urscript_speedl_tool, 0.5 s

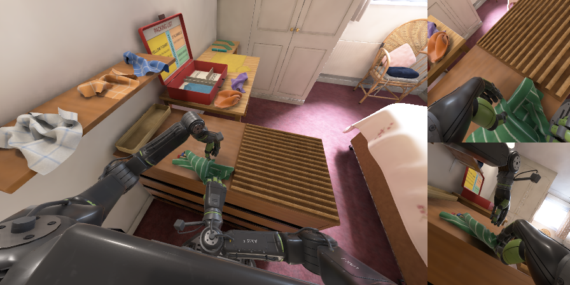R -16 581 250, -8 76 64, 20 -62 76, 0, tips 15 47 121, 21 58 126, 4 54 124, -13 51 122, -27 53 109. L -9 549 378, -5 94 -32, -58 -29 -76, 30, tips 15 -25 124, 21 -69 125, 4 -69 125, -12 -70 122, -28 -71 109. Base. Head 12 50. Camera 1310, 0 77 64, 100 0 0

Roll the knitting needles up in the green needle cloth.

speedl(in_tool([0.000, 0.000, 0.000, 0.00, 0.00, 0.00]), a=5) # right
rq_move(255) # right
set_thumb([0.000, 0.000, 0.000]) # right
set_index([0.000, 0.000, 0.000]) # right
set_middle([0.000, 0.000, 0.000]) # right
set_ring([0.000, 0.000, 0.000]) # right
set_little([0.000, 0.000, 0.000]) # right
speedl(in_tool([0.012, 0.023, -0.010, 0.19, -0.17, 0.63]), a=5) # left
rq_move(171) # left
set_thumb([0.000, 0.002, 0.001]) # left
set_index([0.000, -0.003, 0.000]) # left
set_middle([0.000, -0.003, 0.000]) # left
set_ring([0.000, -0.003, 0.000]) # left
set_little([0.000, -0.002, 0.000]) # left
set_base([0.000, 0.000, 0.000])
set_head([0.00, 0.00])
